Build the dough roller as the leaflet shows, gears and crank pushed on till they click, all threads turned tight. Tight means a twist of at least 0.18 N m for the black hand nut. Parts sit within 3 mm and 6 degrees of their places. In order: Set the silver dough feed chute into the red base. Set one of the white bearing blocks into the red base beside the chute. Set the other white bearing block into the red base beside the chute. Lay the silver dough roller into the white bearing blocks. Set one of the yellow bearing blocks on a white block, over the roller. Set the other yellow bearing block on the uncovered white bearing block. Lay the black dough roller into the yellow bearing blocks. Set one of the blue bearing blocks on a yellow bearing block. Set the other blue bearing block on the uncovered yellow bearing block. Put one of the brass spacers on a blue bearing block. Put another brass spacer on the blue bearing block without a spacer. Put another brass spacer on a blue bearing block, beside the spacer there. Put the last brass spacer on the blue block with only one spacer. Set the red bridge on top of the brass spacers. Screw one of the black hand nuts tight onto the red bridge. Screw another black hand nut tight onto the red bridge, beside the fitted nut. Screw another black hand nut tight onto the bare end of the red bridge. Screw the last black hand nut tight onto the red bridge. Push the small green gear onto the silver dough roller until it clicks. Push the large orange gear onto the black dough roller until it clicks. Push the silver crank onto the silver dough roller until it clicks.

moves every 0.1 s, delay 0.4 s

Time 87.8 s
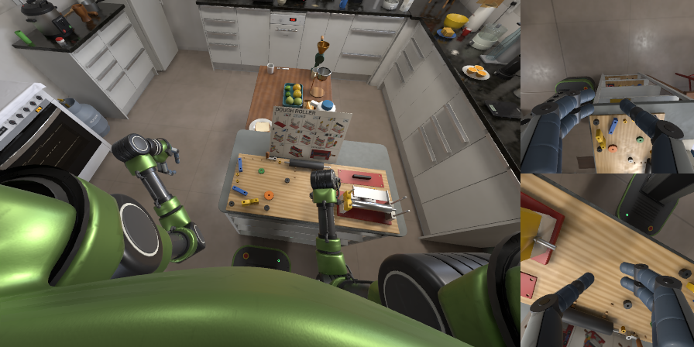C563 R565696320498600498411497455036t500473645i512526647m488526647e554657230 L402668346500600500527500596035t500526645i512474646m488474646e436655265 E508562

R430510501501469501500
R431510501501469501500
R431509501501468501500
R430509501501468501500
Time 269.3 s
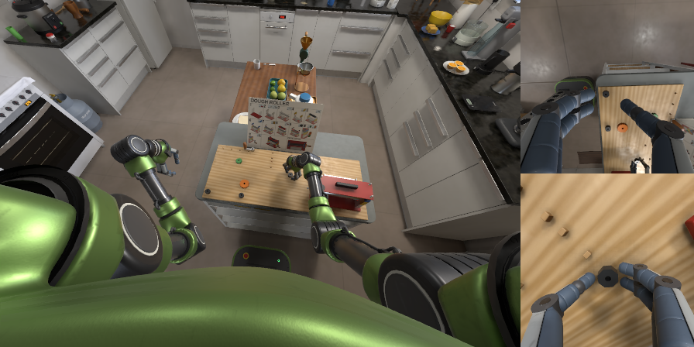C563 R542726365500600500568500427032t500475645i512524646m488525646e554651268 L402668344501600500527500596036t500527645i512474646m488474647e437656264 E508562

Rt500504500i500496500m500496500
Rt500499500i500495500m500501500
R501497499t500502499i500498499m500498499
R501488499t500508497i500495498m500494498
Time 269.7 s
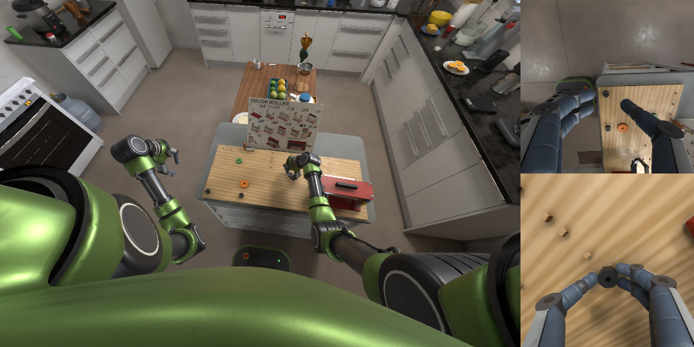C563 R542726365500600500568500427023t500479645i512519646m488520646e554651268 L402668344501600500527500596036t500527645i512474646m488474647e437656264 E508562

R501476500t500510497i500495498m500493498
R501462507t500507498i500496499m500495499
R502451515t500507498i500494498m500494499
R503444523m500494498
R504441525t500508498i500493498m500493498
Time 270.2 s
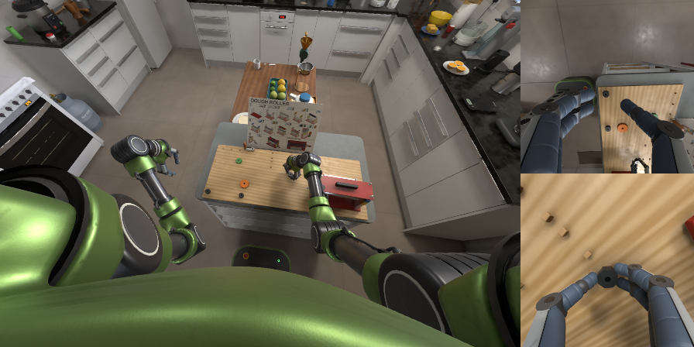C563 R542725365500600500568500427022t500480645i512518646m488519646e554651268 L402668344501600500527500596036t500527645i512474646m488474647e437656264 E508562

R504441525
R504444523t500509497m500493498
R503454518
R503466513i500492498m500492498
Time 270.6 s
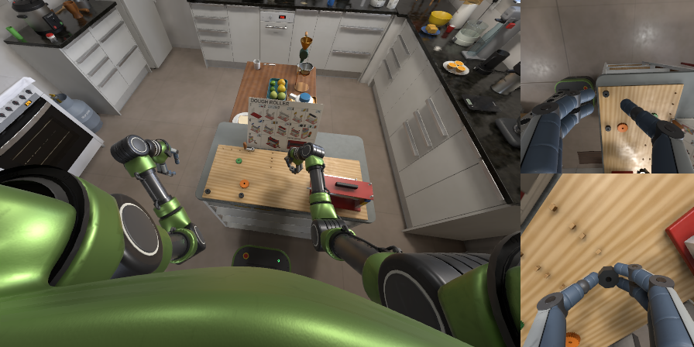C563 R543710370500600500568500427020t500481645i512518646m488519646e555650270 L402668344501600500527500596036t500527645i512474646m488474647e437656264 E508562

R502481506t500509497i500492497
R501491502m500492497
Rt500510497
Ri500492497m500491497
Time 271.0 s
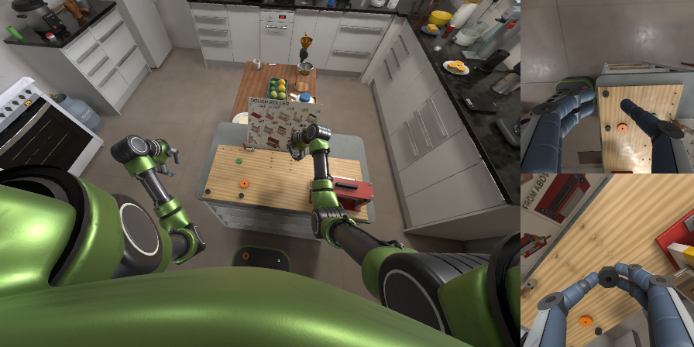C563 R544691378500600500568500427020t500481645i512518646m488519646e555646279 L402668344501600500527500596036t500527645i512474646m488474647e437656264 E508562

hold
Rt500511496i500491497
B499494500
B496484500
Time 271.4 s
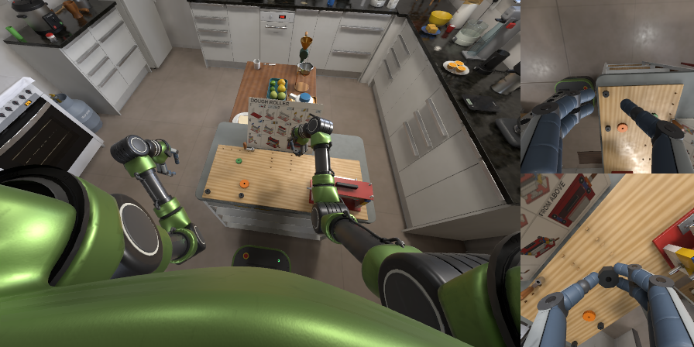C563 R544687380500600500568500427020t500481645i512518646m488519646e555645282 L402668344501600500527500596036t500527645i512474646m488474647e437656264 E508562

L502498498 B493471500
R506499497 B491459500
B489449500
B487441500
